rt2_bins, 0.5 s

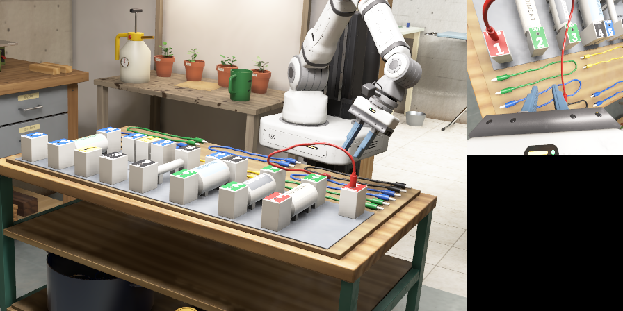R 460 430 991, 35 -30 -89, -4 -95 31, 28. Base. Camera 1876 1262 1424, -73 -63 -28, -66 75 6

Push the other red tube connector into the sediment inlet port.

0 104 77 116 159 190 151 191 128 128 128
